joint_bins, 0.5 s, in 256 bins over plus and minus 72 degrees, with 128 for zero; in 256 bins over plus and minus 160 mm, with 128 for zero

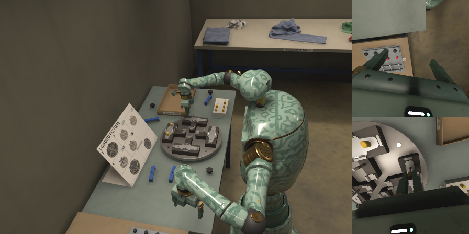R joints 83 54 -73 91 -138 117 -4, 522 -338 945, -1 -1 -100, 0 -100 1, 13. L joints 132 94 -107 121 -133 133 -131, 341 451 1045, 0 0 -100, -94 34 0, 110. Torso joints 302. Base. Camera 106 1190 2126, 25 -76 -61, -97 -24 -9

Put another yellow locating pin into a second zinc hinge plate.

124 128 129 128 128 123 130 0 128 128 128 128 128 128 128 255 128 128 128 128
